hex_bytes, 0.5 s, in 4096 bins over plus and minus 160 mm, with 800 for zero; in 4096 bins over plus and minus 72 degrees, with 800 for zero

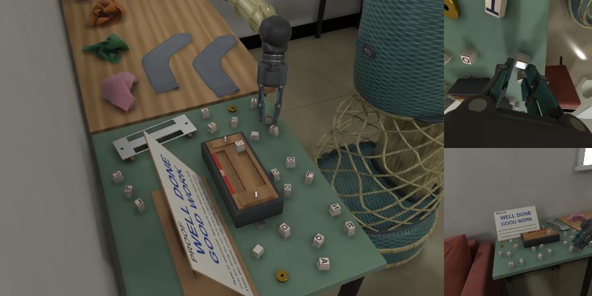R 119 779 926, -6 90 -43, 99 0 -13, 26. Camera 822, -2 70 71, 100 2 0

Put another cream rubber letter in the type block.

8067FA80A800800800FC6
